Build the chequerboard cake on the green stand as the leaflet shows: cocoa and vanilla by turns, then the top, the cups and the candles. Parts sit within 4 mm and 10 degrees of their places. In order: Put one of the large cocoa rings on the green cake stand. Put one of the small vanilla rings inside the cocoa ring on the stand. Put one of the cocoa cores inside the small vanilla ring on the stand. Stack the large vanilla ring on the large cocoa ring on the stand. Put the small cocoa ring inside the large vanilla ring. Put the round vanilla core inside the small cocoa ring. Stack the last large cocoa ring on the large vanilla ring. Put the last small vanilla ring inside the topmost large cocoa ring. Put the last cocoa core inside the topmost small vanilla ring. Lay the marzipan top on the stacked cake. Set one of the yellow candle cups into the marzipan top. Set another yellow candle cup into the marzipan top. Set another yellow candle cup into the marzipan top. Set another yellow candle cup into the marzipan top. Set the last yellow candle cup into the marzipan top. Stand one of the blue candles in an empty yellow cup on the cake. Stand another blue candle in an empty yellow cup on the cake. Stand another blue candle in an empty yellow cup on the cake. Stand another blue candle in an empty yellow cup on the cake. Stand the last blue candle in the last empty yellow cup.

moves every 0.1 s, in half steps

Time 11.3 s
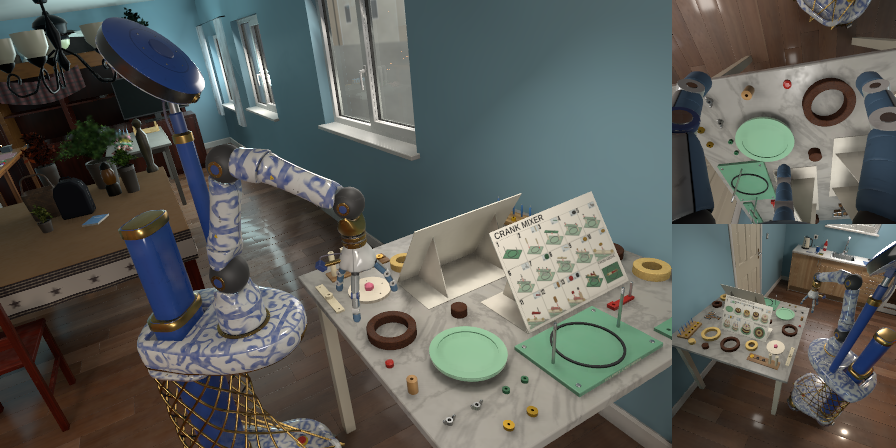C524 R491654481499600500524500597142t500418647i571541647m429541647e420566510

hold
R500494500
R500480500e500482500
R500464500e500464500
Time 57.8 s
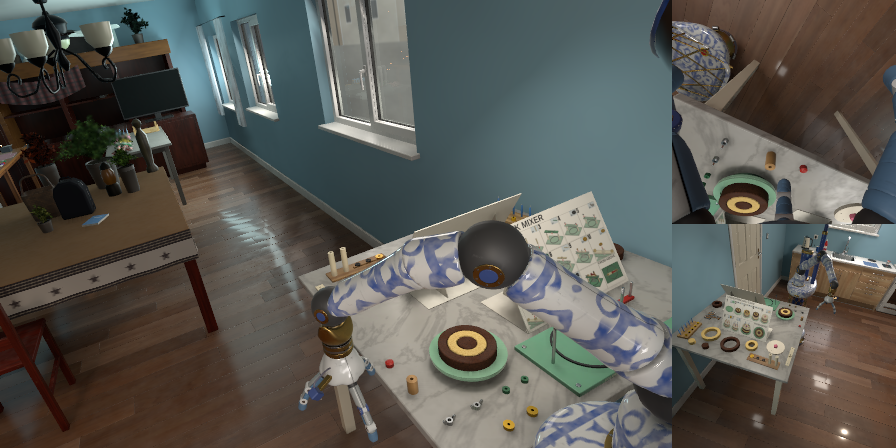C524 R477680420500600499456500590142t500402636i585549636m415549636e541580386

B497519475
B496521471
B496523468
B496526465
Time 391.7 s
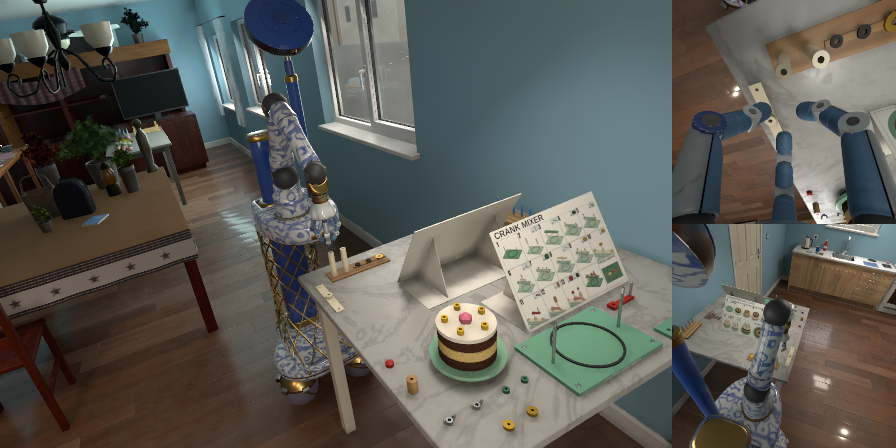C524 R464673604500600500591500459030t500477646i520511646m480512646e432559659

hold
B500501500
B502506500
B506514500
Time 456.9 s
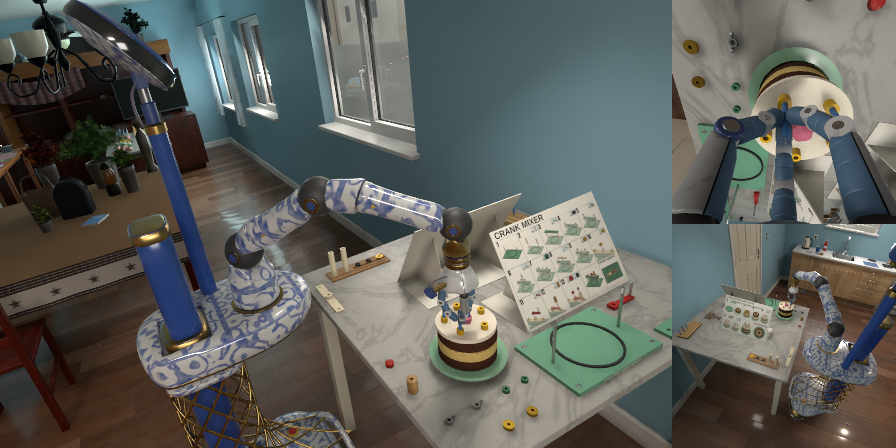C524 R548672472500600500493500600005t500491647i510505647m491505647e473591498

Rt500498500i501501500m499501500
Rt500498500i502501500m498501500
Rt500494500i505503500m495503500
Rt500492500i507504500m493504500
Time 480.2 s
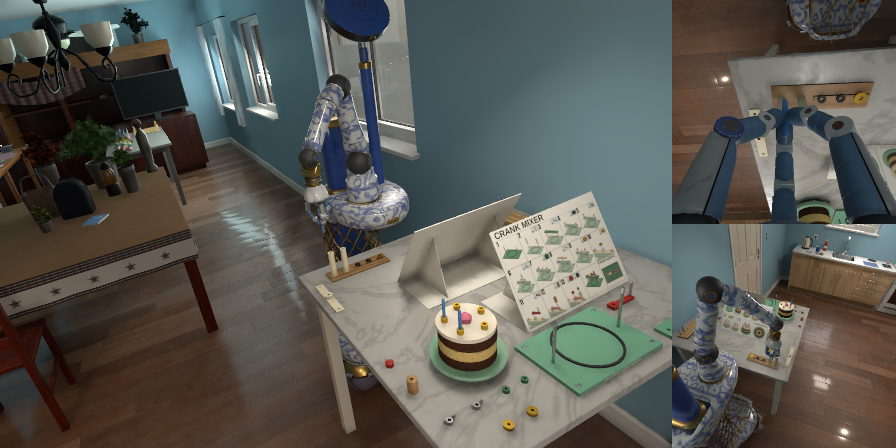C524 R457666628500600500599500485003t500491646i510506646m493505646e490554685

B496468500
B495463500
B495460500
Rm510494494 B494456500
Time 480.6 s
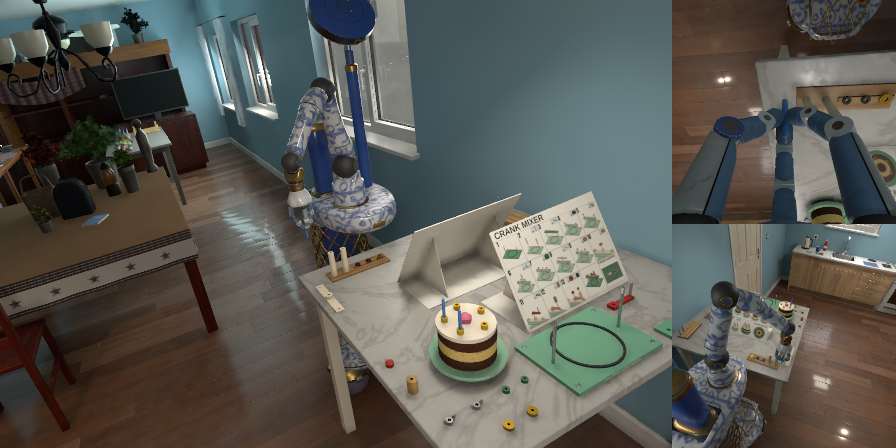C524 R441666623500600500599500485003t500491646i510506646m493505646e476554680

B494453499
B494452499
B493450500
B493449500
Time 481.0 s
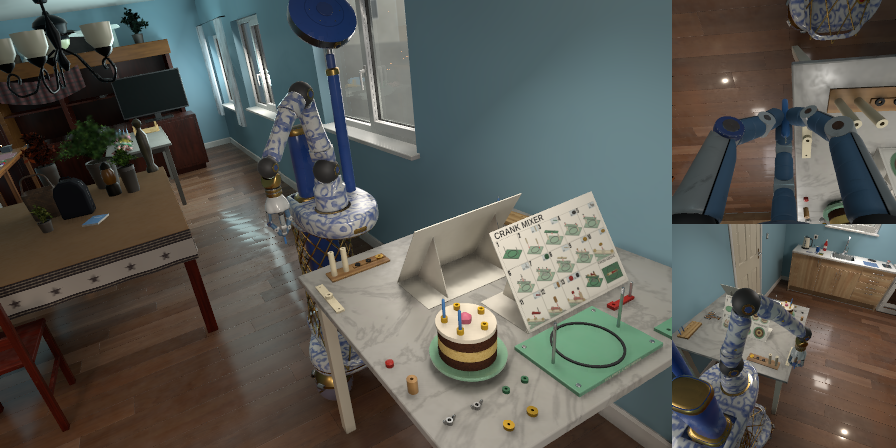C524 R420666616500600500599500485003t500491646i510506646m493504646e455554673

B493449500
B494450500
B494451500
B494453500
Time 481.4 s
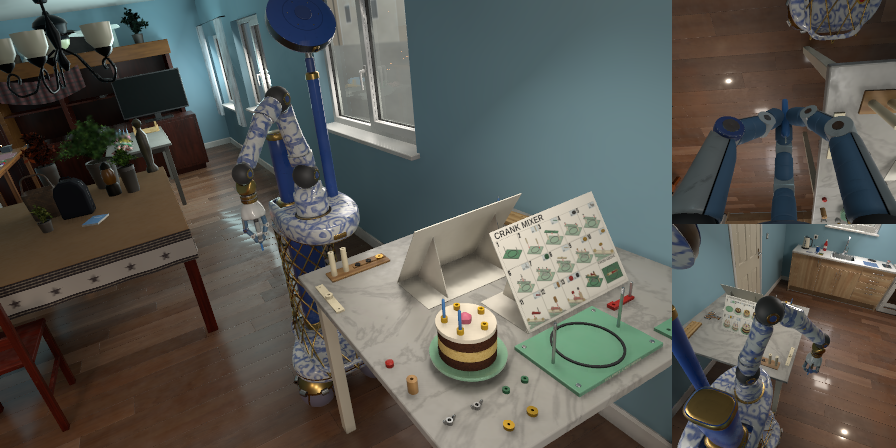C524 R399666609500600500599500485003t500491646i510506646m493504646e434554666

B494455500
B494458500
B495462499
B495466499
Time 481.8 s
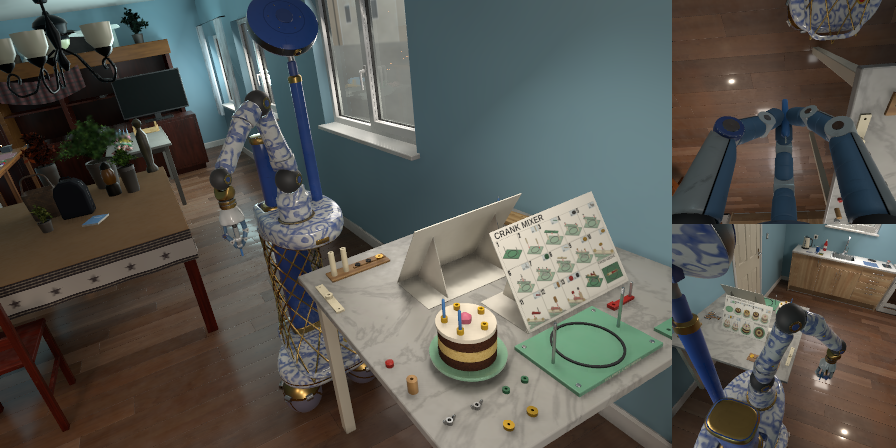C524 R382666604501600500599499484003t500491646i510506646m493504646e417554660

B496472500
B497476500
B498482500
R502500500 B498487500
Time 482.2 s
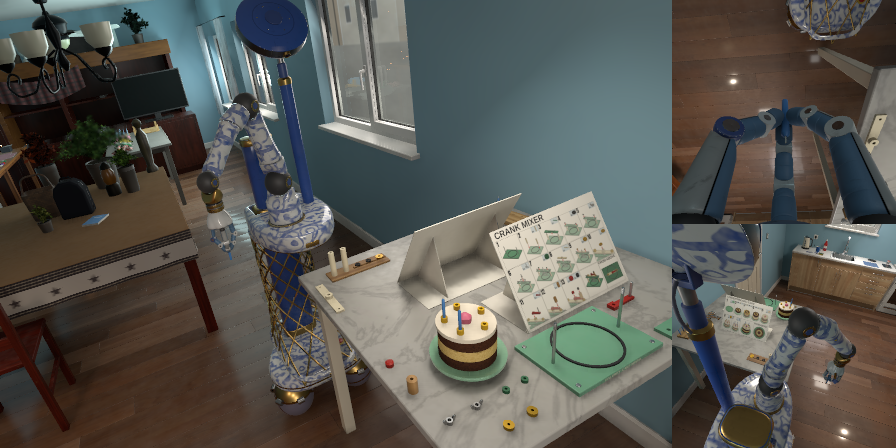C524 R373666600501600500599499485003t500491646i510506646m493504646e406554657

B499493500
hold
hold
hold
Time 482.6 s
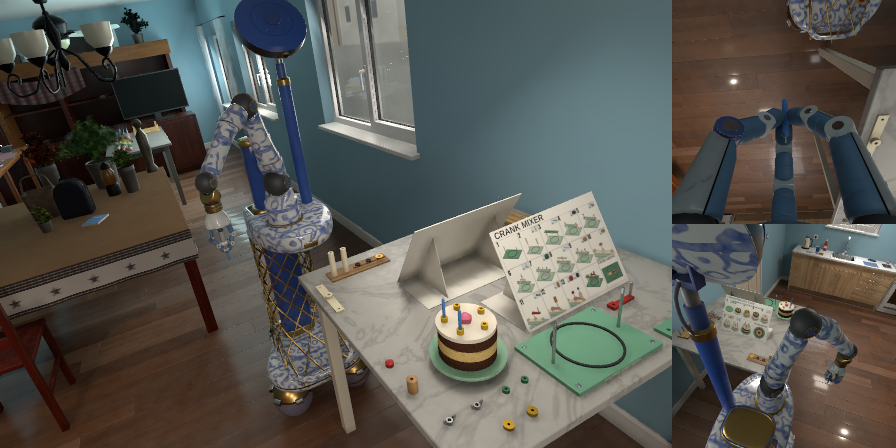C524 R372666600500600500599500485003t500491646i510506646m493504646e405554656

hold
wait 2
B500499501
Rt501508496m510496494 B500497504
B501493509
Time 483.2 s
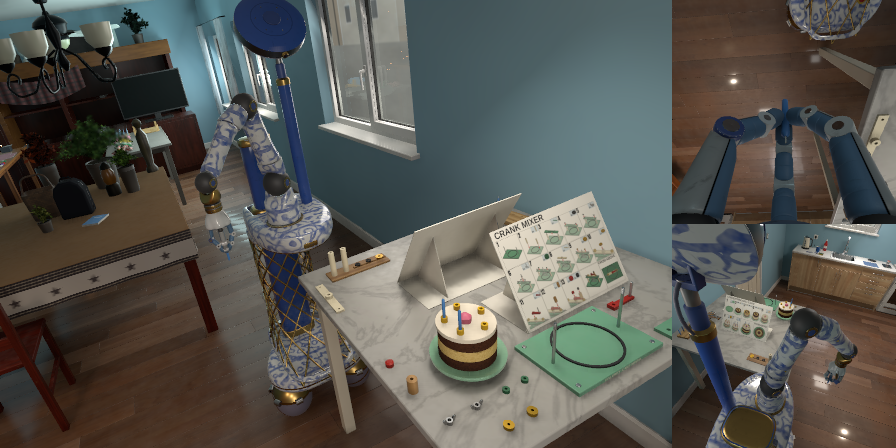C524 R372666600500600500599500485003t500491646i510506646m493504646e404554656

B502489515
B502486520
B503482525
B504478530
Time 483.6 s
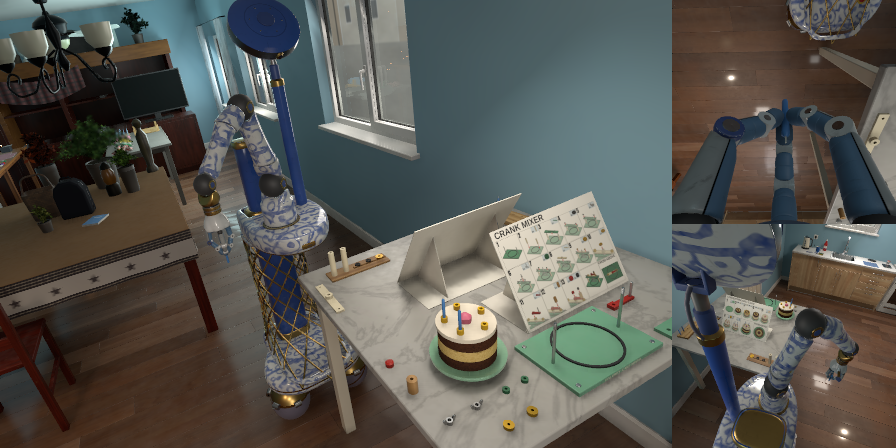C524 R373666594500600500600500491003t500491646i510506646m493504646e401554652

B504475535
B505471540
B505467545
B506464549
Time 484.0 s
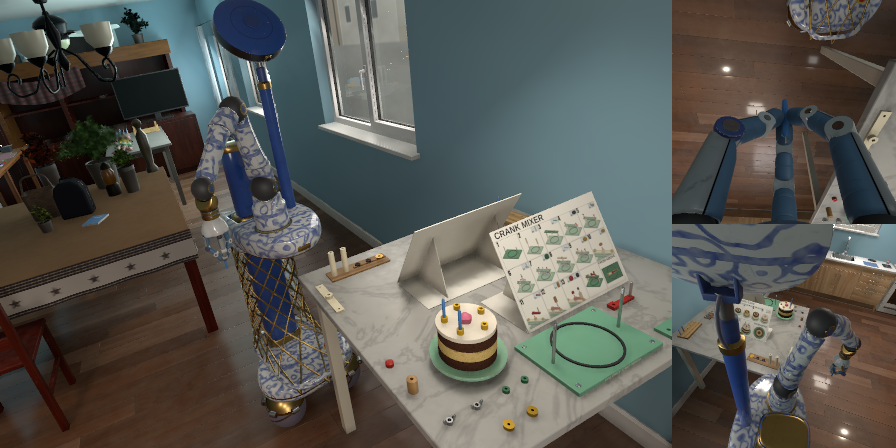C524 R374666583500600500600500503003t500491646i510506646m493504646e396554644

B507461554
B508458557
B509456561
B509453565
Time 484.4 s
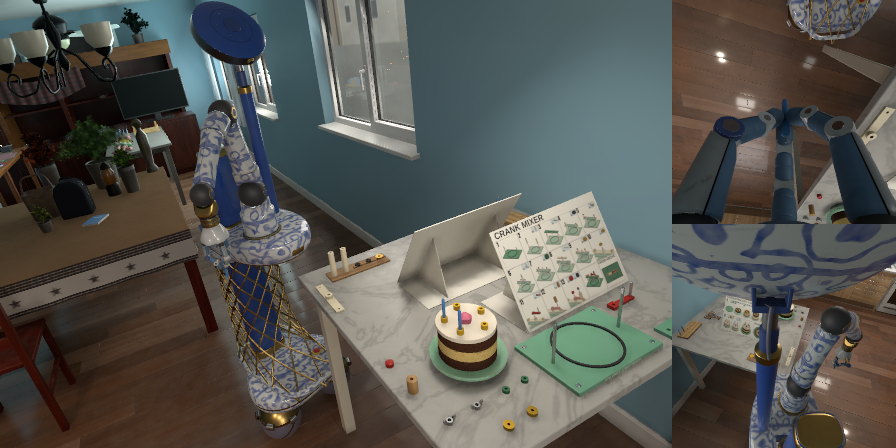C524 R378666567500600500598500520003t500491646i510506646m493504646e389554631

B509451569
B510448572
B511447573
B512444577
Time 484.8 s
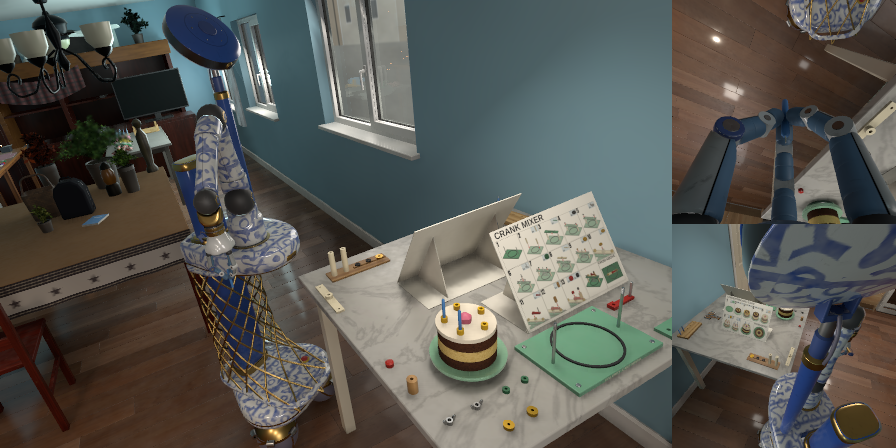C524 R388666550500600500591500540003t500491646i510506646m493504646e385554614

B512442580
B512441581
B512440583
B513439585
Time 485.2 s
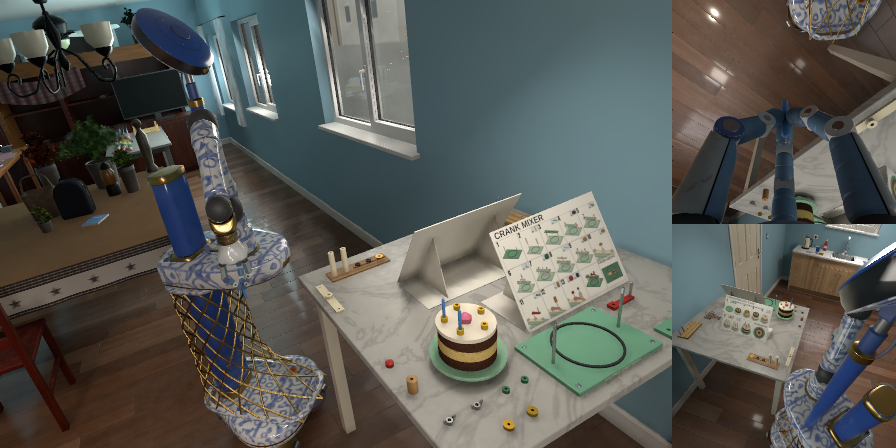C524 R403666532500600500579500562003t500491646i510506646m493504646e384554594

B513439585
B513438586
B513438586
B514437587
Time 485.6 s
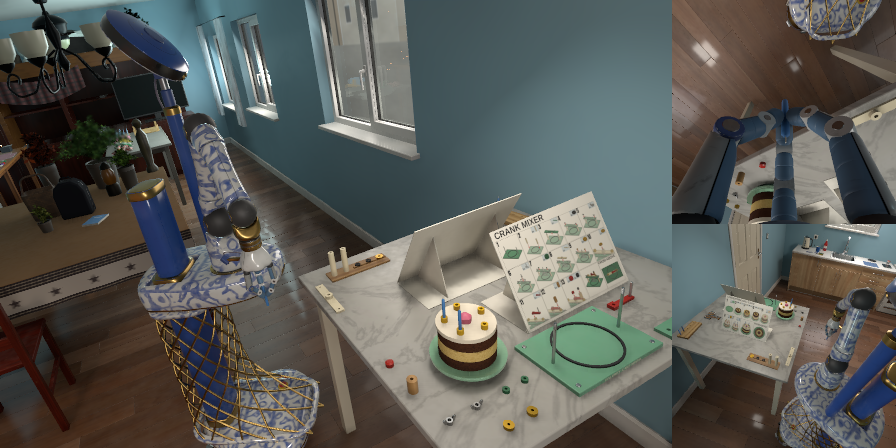C524 R422666518500600500560500580003t500491646i510506646m493504646e388554573

B514438586
B513439585
B512439585
B512440583
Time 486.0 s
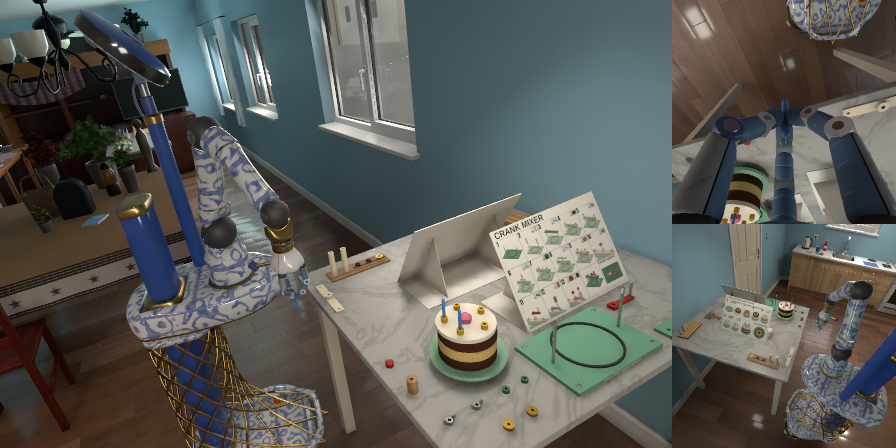C524 R446666509500600500537500593003t500491646i510506646m493504646e398554554

B512442580
B512443579
B512445576
B511446575
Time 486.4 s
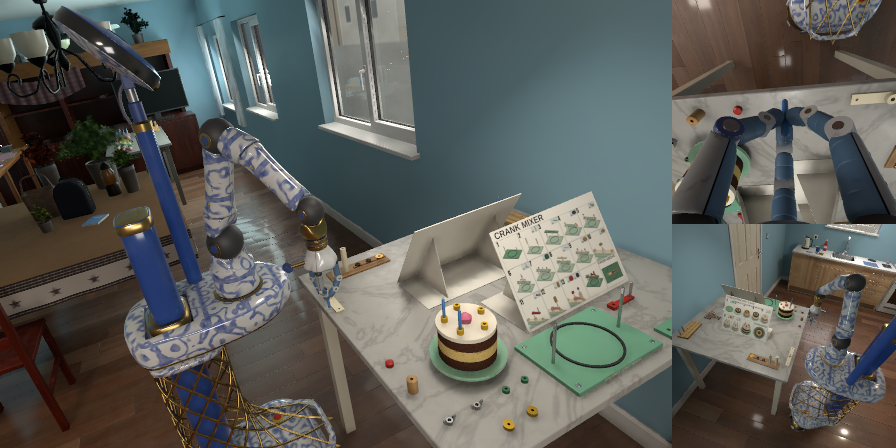C524 R468666507500600500514500599003t500491646i510506646m493504646e412554539

B510448572
B510450568
B509453564
B508456561
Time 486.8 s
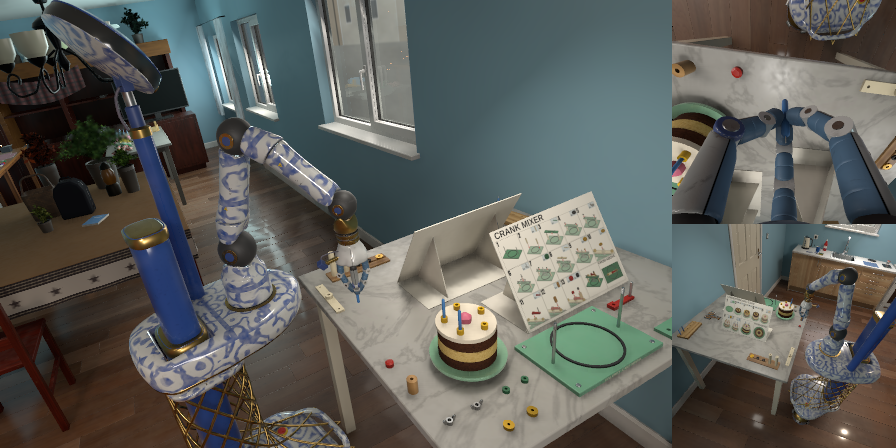C524 R488666509500600500493500600003t500491646i510506646m493504646e426554529

B508459557
B507461554
B506464550
B506468545
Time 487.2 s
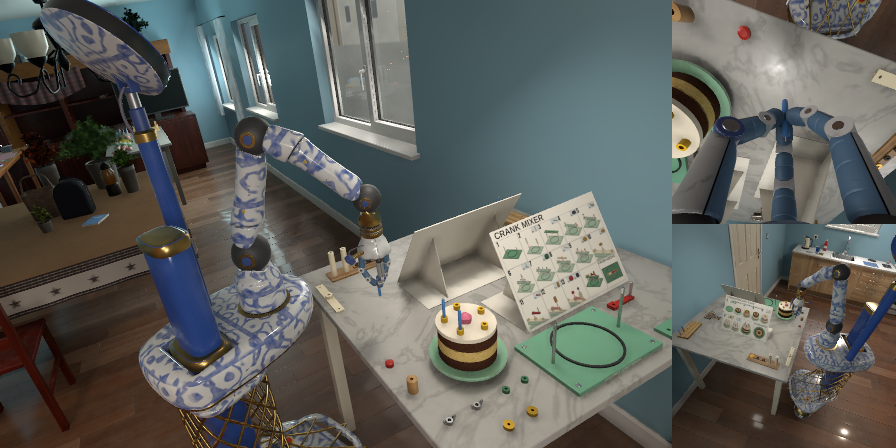C524 R503666514500600500477500597003t500491646i510506646m493504646e438554523

B505471540
Rt501508496m509495495 B504474535
B504478530
B503482525
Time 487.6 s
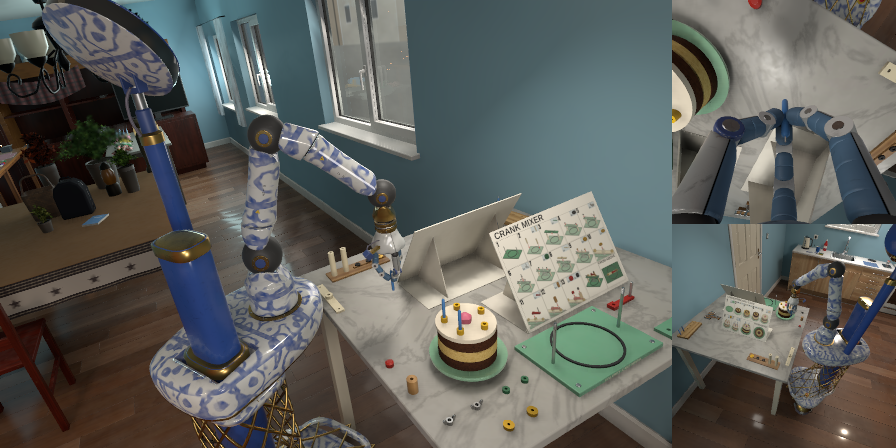C524 R512666519500600500466500594003t500491646i510506646m493504646e447554521

B502485521
B501489515
B501493509
B501497504
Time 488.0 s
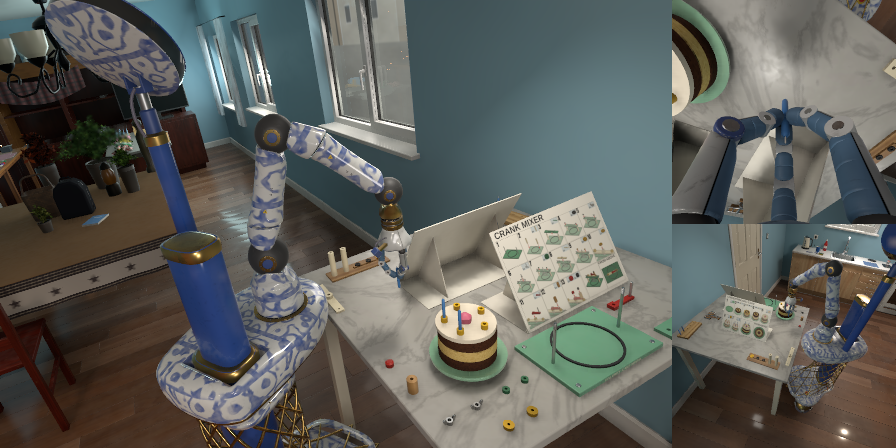C524 R516666521500600500462500592003t500491646i510506646m493504646e451554520

hold
hold
hold
R513496487500502500500
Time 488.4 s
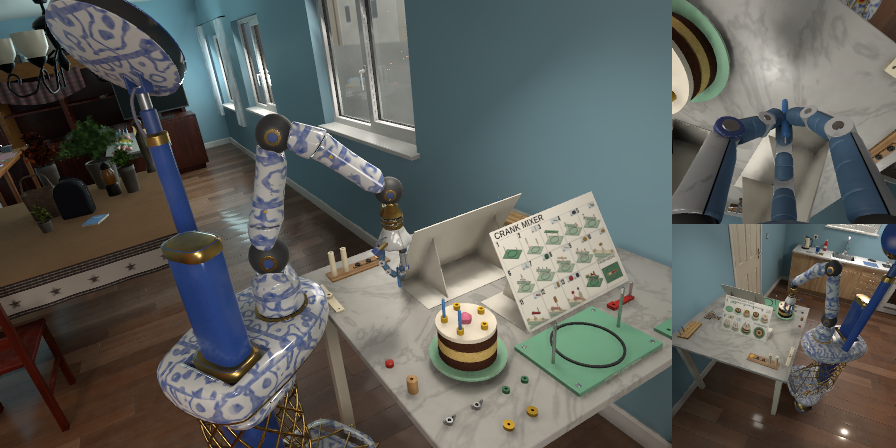C524 R516666521500600500462500592003t500491646i510506646m493504646e451554520

R531490472500504500500
R546484457500506500500
R557482447500506500500
R565480438500508500500
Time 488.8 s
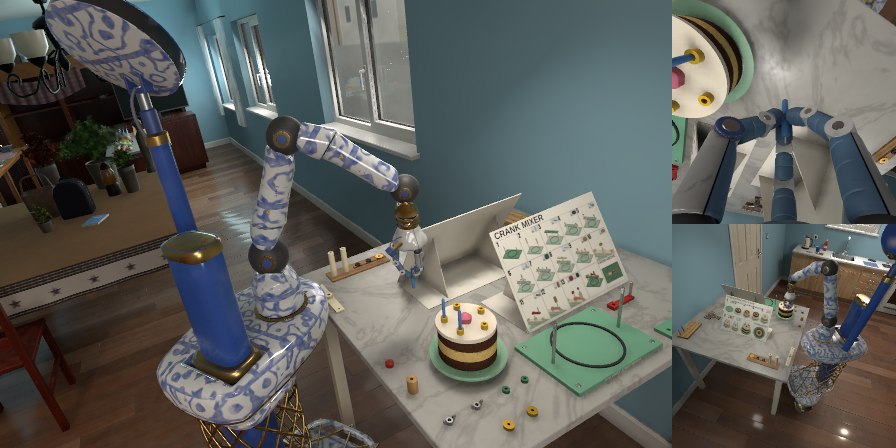C524 R527662511499600501466499594003t500491646i510506646m493504646e458556518

R569480434500508498500
R571480434498508498500
R568482432498510498500
R566488430500510498500
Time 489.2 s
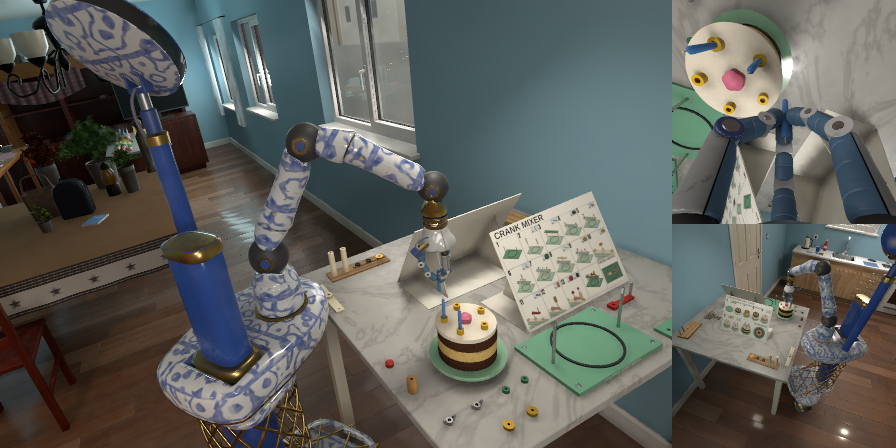C524 R543658497500600500473499596003t500491646i510506646m493504646e469561515

R566494426500508498500
R564504426500508500500
R560512425498508500500
R552522431498508498500
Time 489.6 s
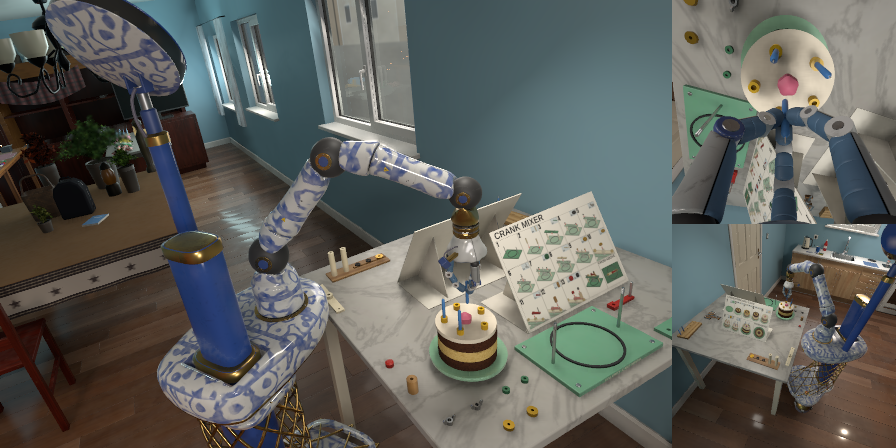C524 R557659481499600500478499598003t500491646i510506646m493504646e483571508

R543530442500508496500
R530532460500506498500
R517530479498504498500
R506518494
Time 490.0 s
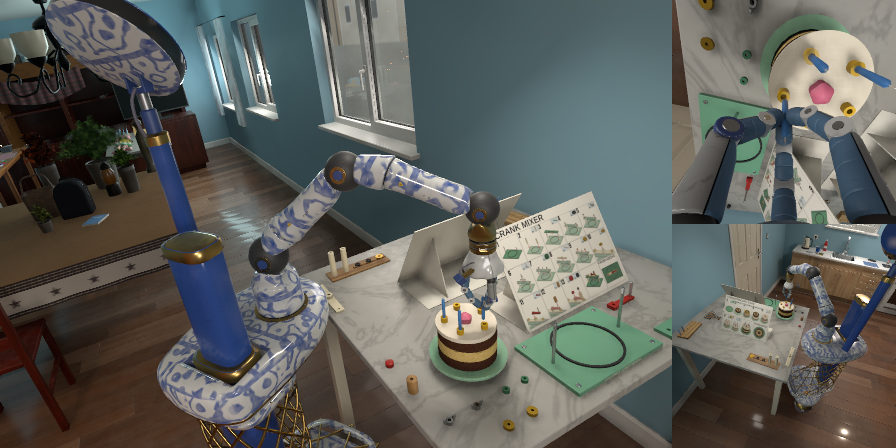C524 R563666474499600500482500598003t500491646i510506646m493504646e491579503

hold
hold
R500500500
hold
R500504500
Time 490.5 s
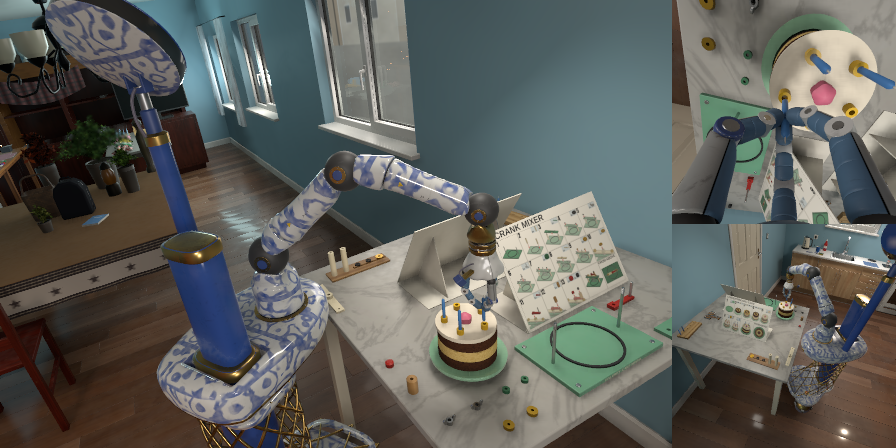C524 R563666474500600500482500598003t500491646i510506646m493504646e490579503

R502506500
R502508502
R500508502
R500508500
